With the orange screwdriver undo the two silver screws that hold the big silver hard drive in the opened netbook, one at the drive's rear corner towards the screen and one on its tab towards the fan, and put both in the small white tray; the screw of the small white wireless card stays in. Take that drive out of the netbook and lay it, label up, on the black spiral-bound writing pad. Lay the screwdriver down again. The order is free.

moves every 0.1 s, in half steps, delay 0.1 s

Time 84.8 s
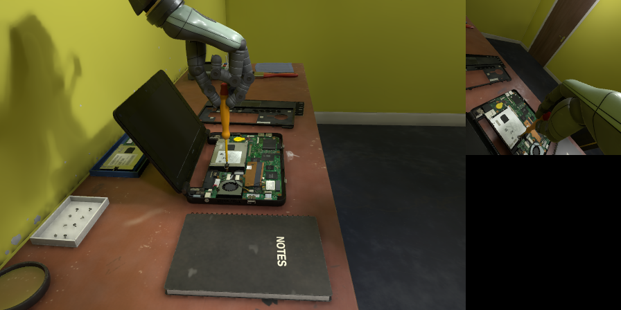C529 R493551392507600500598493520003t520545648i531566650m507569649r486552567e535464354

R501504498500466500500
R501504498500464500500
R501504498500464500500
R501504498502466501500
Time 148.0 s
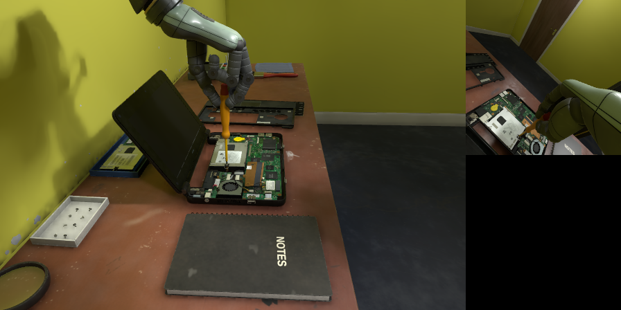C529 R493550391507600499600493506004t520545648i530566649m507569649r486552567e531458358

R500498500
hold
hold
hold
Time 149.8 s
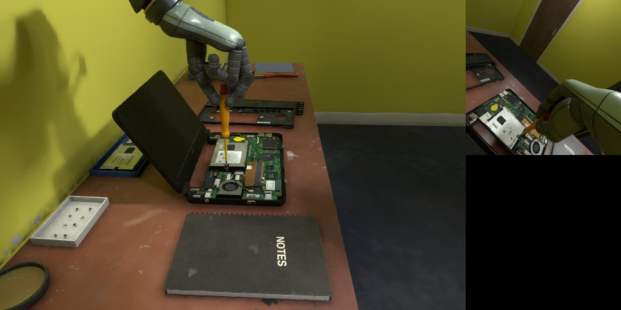C529 R493550391507600499600493506004t520545648i530566649m507569649r486552567e531458358

hold
hold
hold
R502498501
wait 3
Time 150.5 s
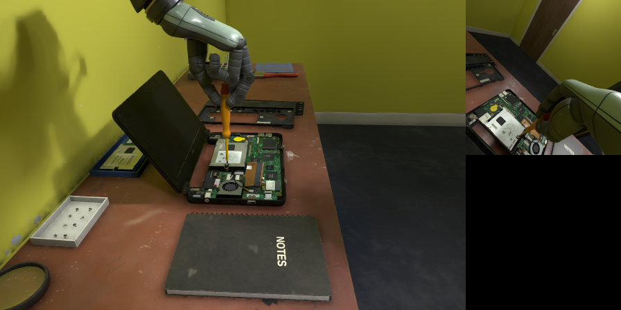C529 R494550391507600499600493506004t520545648i530566649m507569649r486552567e532459358

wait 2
R499500498
hold
R500500500
hold
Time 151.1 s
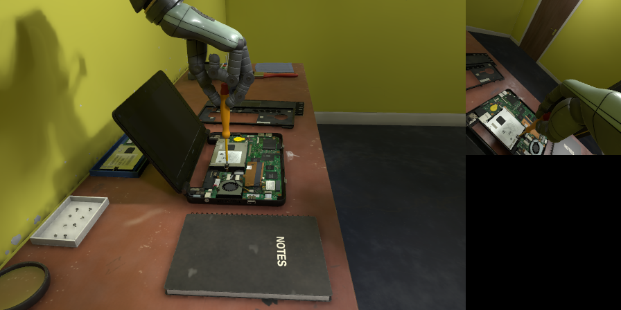C529 R493550391507600499600493506004t520545648i530566649m507569649r486552567e532459358

hold
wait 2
R500504500
R500506500
R500504500
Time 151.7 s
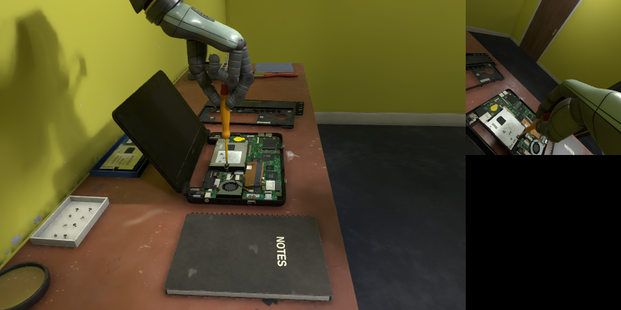C529 R493551391507600499600493506004t520545648i530566649m507569649r486552567e531458358

hold
hold
R500504500500490500500
R500504500500476500500
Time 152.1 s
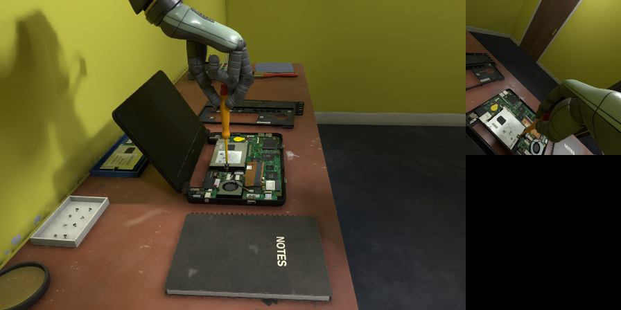C529 R493551391507600499600493506004t520545648i530566649m507569649r486552567e530457358

R501506498500464500500
R501506496500456500500
R501506496500450500500
R503504497502446499500
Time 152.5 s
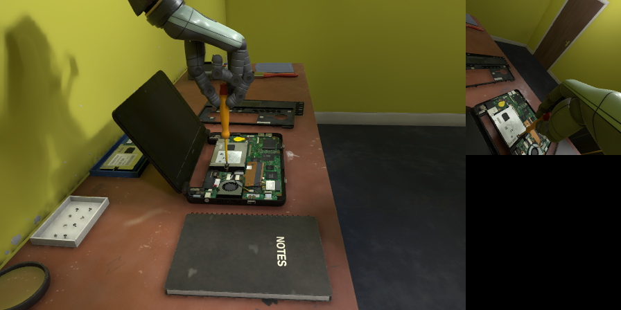C529 R493551391507600500595493530004t520545648i530566649m507569649r486552567e538467352

R503504497502446501500
R503504497501446502500
R503504495500446500500
R501506498502446499500
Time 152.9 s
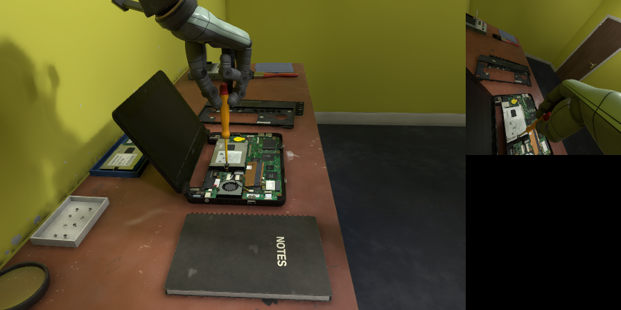C529 R493551391506600503576494565004t520545648i530566649m507569649r486552567e551479344

R501506498502446499500
R503504497500446500500
R503504497501446502500
R503504497501444502500
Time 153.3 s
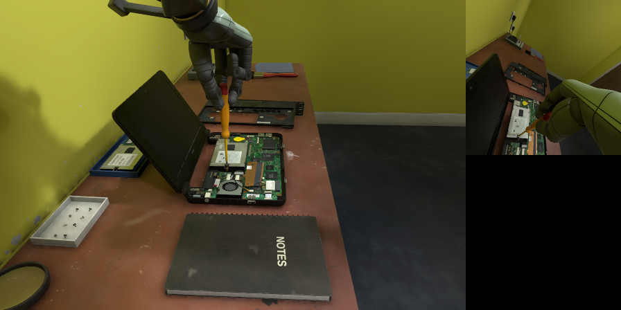C529 R493551390505600505544493590004t520545648i530566649m507569649r486552567e564488339

R503506497500444500500
R504506499500446500500
R504504499501446502500
R504504499501446502500
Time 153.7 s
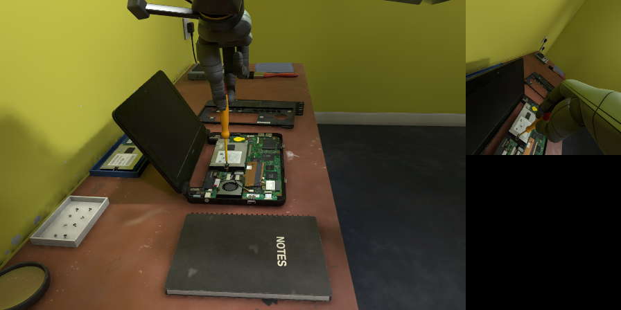C529 R493551390503600507504493600004t520545648i530566649m507569649r486552567e579493336

R504506499500446500500
R504506499500446500500
R504506499501446502500
R504506499499446502500
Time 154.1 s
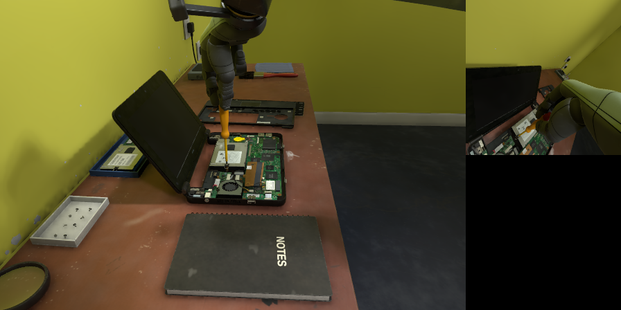C529 R494551390500600507464493593004t520545648i530566649m507569649r486552567e591496334

R506506498498446501500
R506506498500448500500
R504506501500450500500
R504506501498450501500
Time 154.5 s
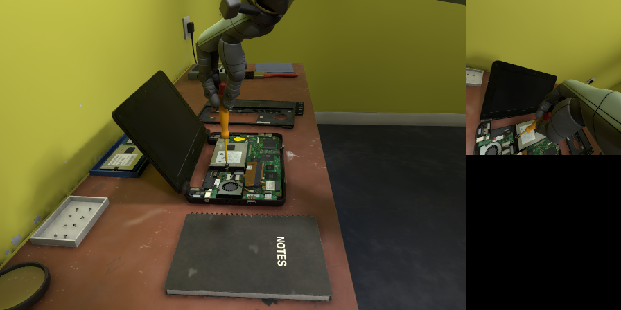C529 R494551390497600507431493572004t520545648i530566649m507569649r486552567e599497333

R504506501498450501500
R504506501500452500500
R502506501500450500500
R502506499498450501500
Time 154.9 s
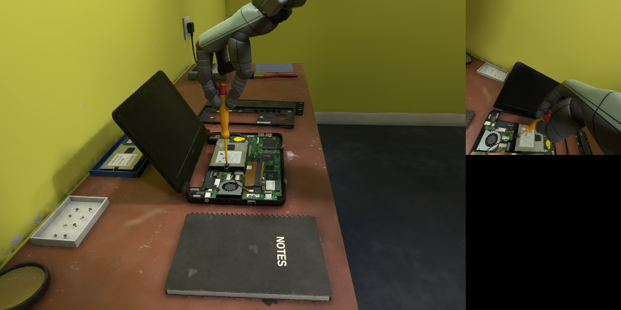C529 R494551390495600505409493541004t520545648i530566649m507569649r486552567e600497333

R502506501498448499500
R502504501498446499500
R502504501498446501500
R502504501500446500500
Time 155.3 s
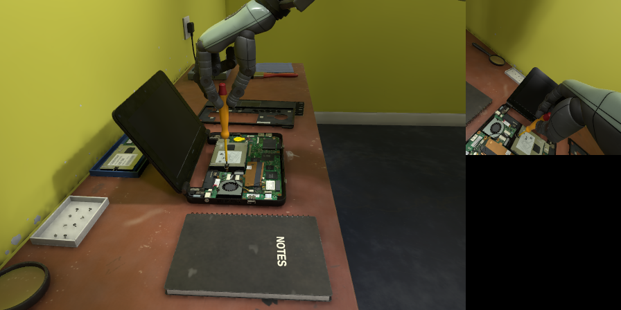C529 R494550390493600503400493504004t520545648i530566649m507569649r486552567e595496338

R502504501499446498500
R502504501498446499500
R501504502498446499500
R501504502499446498500
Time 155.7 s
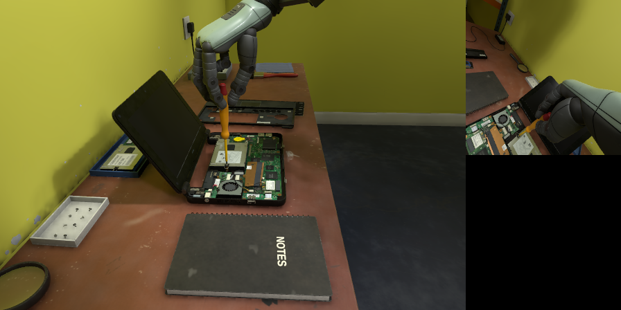C529 R495551390492600500407493464004t520545648i530566649m507569649r486552567e588494347

R501504502499446498500
R501504502498446499500
R501504502498446499500
R501504502499444498500
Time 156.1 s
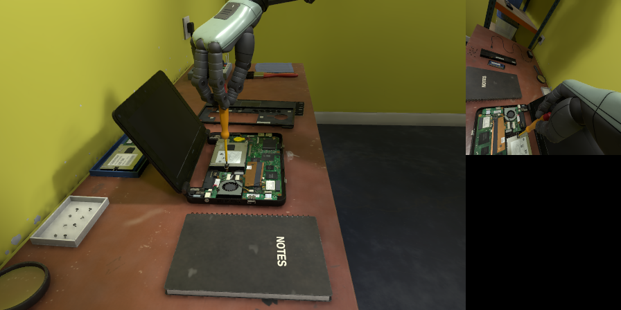C529 R495551391493600497429493430004t520545648i530566649m507569649r486552567e578489358

R500504500499444498500
R500504500499446498500i498492497m500491496
R500504500499446498500
R500504500499446498500
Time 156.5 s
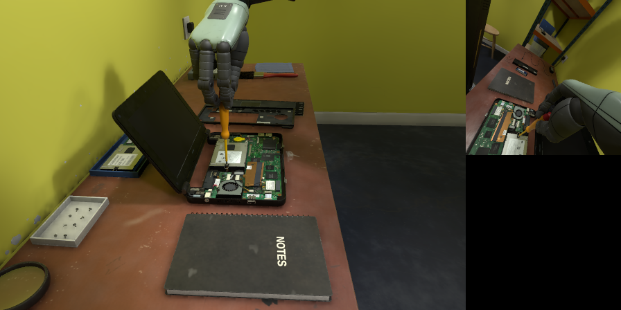C529 R494551391495600495463493408004t520545648i530566649m507569649r486552567e566481367

R500504500499446498500
R498504501499446498500
R498504501502448499500
R500504500502458499500
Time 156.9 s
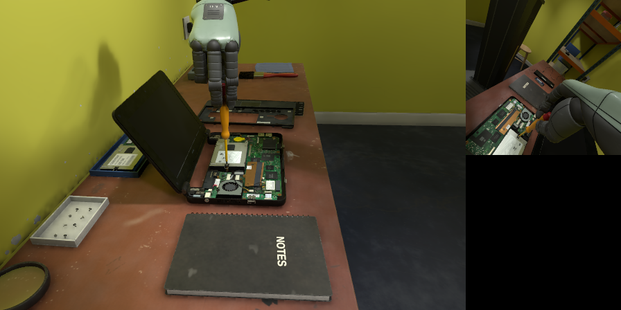C529 R494551391498600493502493400004t520545648i530566649m507569649r486552567e553469374

R501504498499472498500
R502504499499486498500
hold
hold
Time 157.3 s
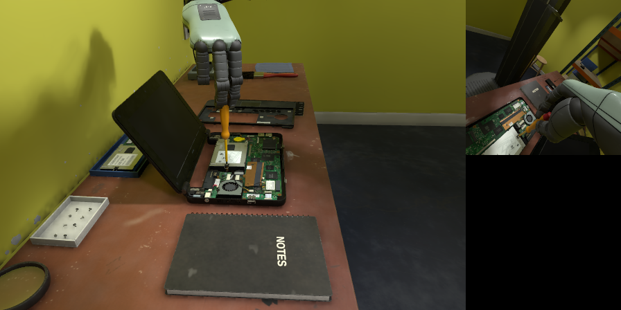C529 R494551391499600493524493403004t520545648i530566649m507569649r486552567e545461377

hold
R501496498
R500490500
R500490500500506500500
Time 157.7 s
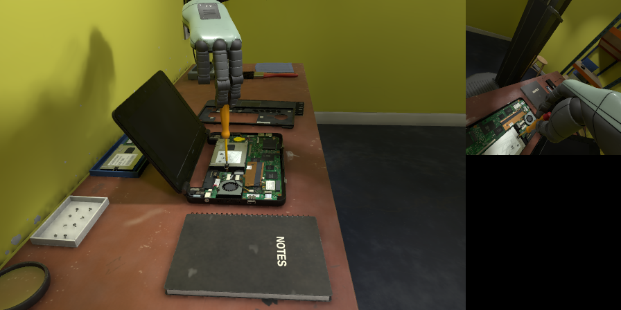C529 R494550391500600493524493403004t520545648i530566649m507569649r486552567e545462376

R502492499500514500500t498510497i499495498m501493497
R504496499500526500500t499511497i499494498m501492497
R502496499500538500500t499510497i499495498m500493497
R503498497500548500500t499513496i498494498m500492496
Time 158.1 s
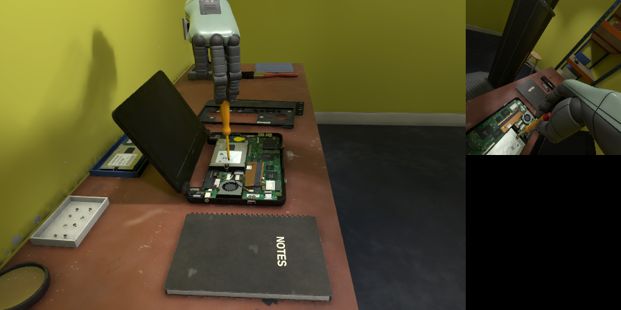C529 R494548391499600493510493401004t519544648i531565649m508569650r486552567e550467374

R503500497500554500500t500515495m499491496
R503502497500558500500t500517494i498493497m500490495
R504500499501558502500
R503500497501558502500m500489495
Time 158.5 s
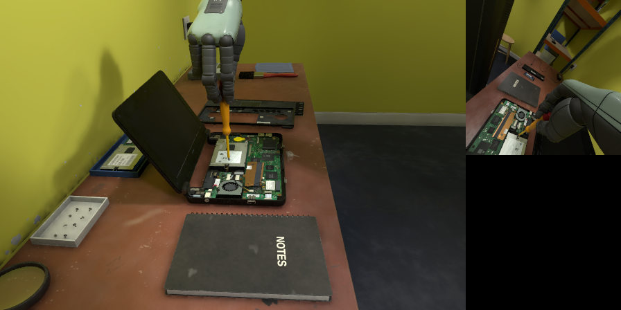C529 R495548391497600495468494405004t519545648i531565649m508570650r486552567e562478369

R503500497499558502500m499490496
R501502498499558502500
R501502498500558500500
R501500498500558500500m500489495
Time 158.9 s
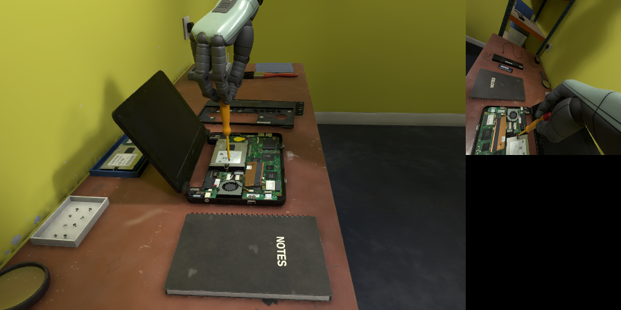C529 R495548391494600496430493429004t519545648i531565649m508570650r486552567e576488359

R501500498502558501500
R501502496502556501500
R501502496501556502500
R499502498501558502500
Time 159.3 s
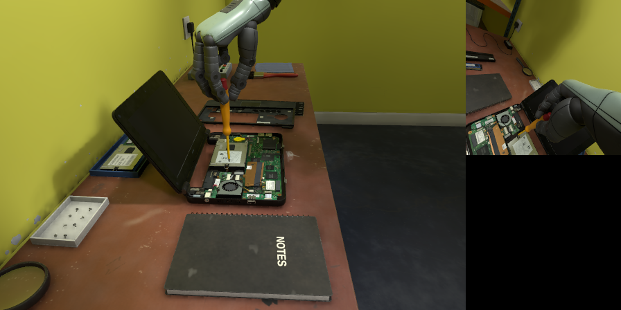C529 R495548390493600499406493465004t519545648i531565649m508570650r486552567e587493348

R499502498502558499500t502516494m499490495
R499500496502556499500
R499500496502556501500
R499502498502554501500i498493498m500489495
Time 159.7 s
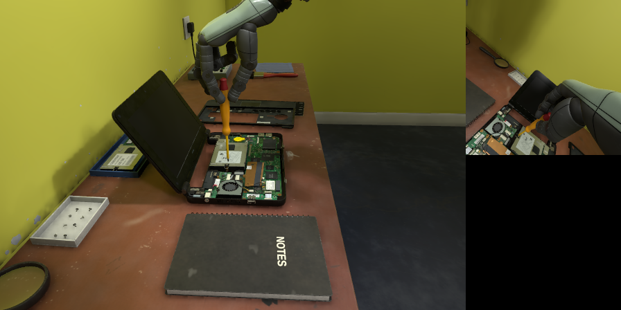C529 R495548390493600502401493509004t519545648i531566649m508569650r486552567e596496338

R499502498502552499500
R498500499500550500500
R496500499500548500500
R498502499502548499500
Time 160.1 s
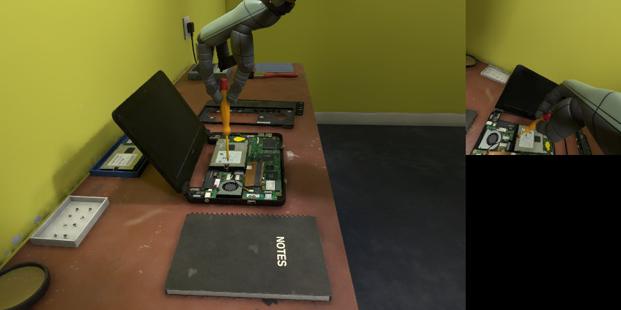C529 R495548390494600504412493547004t519545648i531566650m508569650r486552567e600497333

R498502499502548499500
R499500498502548499500
R498500501500550500500
R498500501499554498500
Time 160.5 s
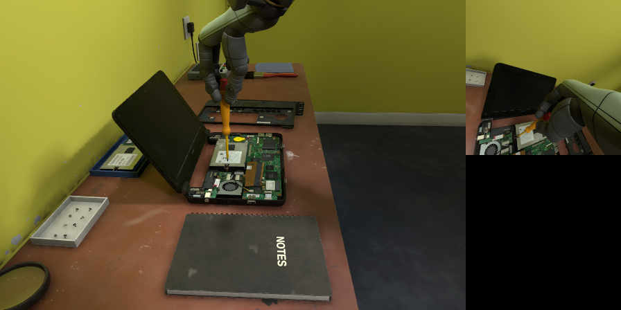C529 R495548389496600507435492575004t519545648i531566650m508569650r486552567e600497332

R496500499499556498500
R496500499500558500500
R496500501500558500500
R498500501499558498500
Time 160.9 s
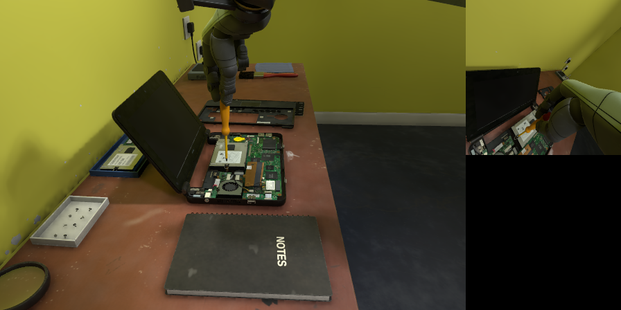C529 R494548390498600507473493596004t519545648i531566650m508569650r486552567e592496334

R498500501499558496500
R498500501499558498500
R496500501499558498500
R498500501498558499500
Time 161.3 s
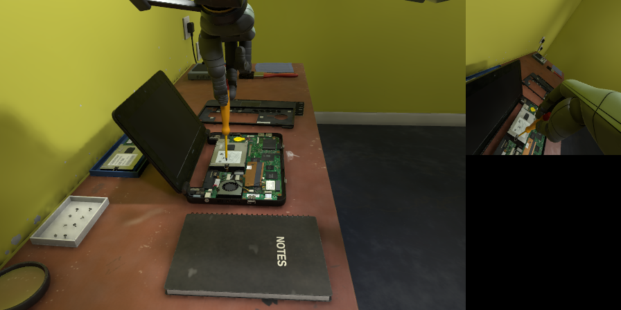C529 R494548390502600507516492598004t519545648i531566650m508569650r486552567e578493336

R498500501498558499500
R498500501498560499500
R499500502498560499500
R499500502497558497500
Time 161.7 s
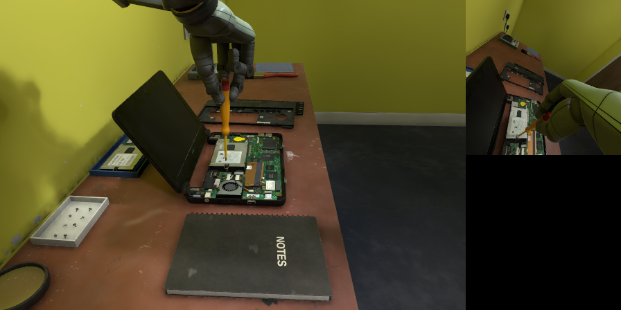C529 R494548390504600505558493581004t519545648i531566650m508569650r486552567e563487339

R499498502498558499500
R501498502498558499500t503516494
R501498502498558499500
R501498504498558501500
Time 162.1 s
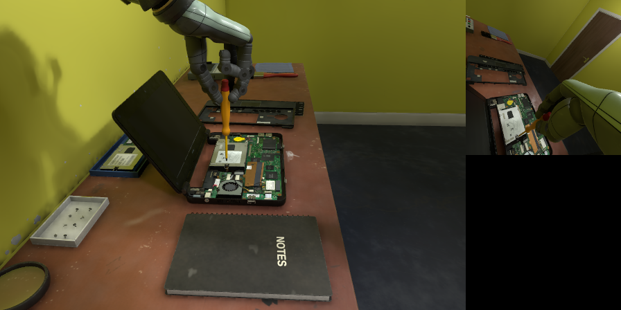C529 R494549390506600502587493548004t520545648i531566650m508569650r486552567e548477346

R501500502498552501500
R501500502498546499500
R501500502498534499500
R501502502498522501500
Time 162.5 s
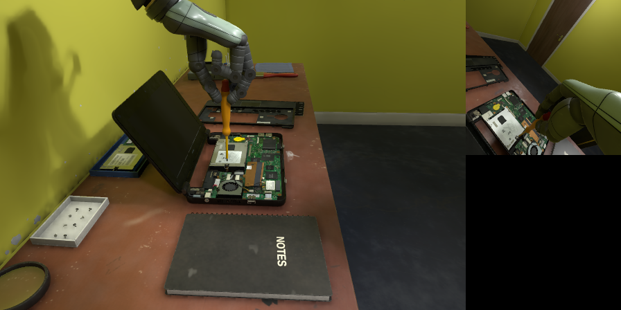C529 R494549391507600500599493512004t520545648i531566650m508569650r486552567e536465354

hold
R500500500500504500500t501512496i498494497m499490495
Rt501510497i498495498m500491496
hold
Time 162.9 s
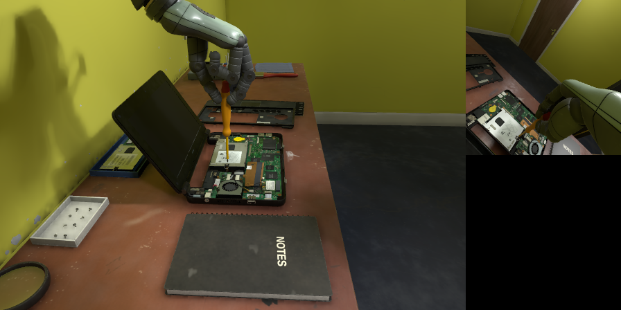C529 R494549391507600499600493505004t520545648i531566650m508569649r486552567e533461357

hold
R498504501t501511497m500492497
R498508501
Rt501512496m499492496
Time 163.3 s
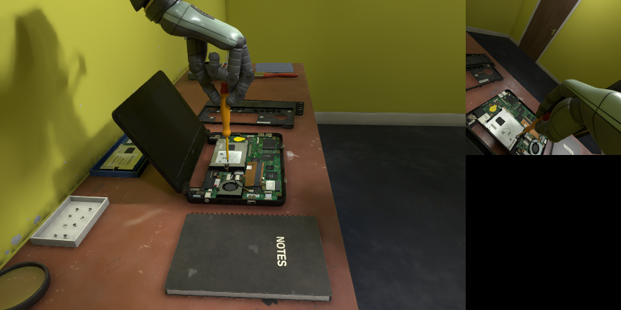C529 R494550391507600499600493505005t520544648i530566650m508569650r486552567e532459357

Rt501511496i499495498
hold
R500500500m500492496
hold
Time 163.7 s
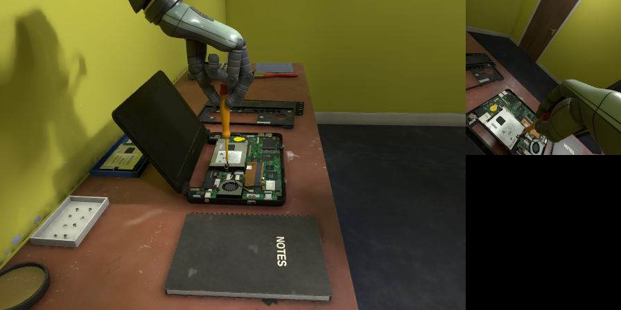C529 R493550391507600499600493505004t520544648i531566650m507569649r486552567e531458358

hold
hold
hold
R498498501
hold
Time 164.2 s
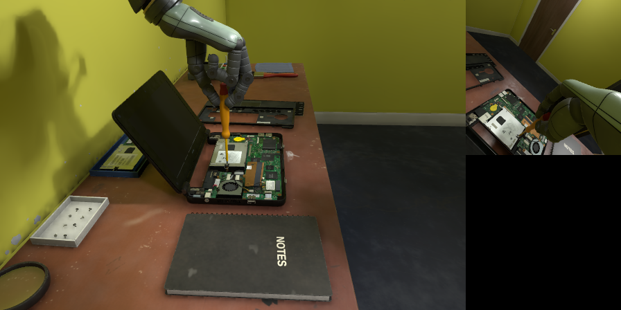C529 R493550391507600499600493505004t520544648i531566650m508569649r486552567e531457358

hold
R500500500
hold
hold
R500502500
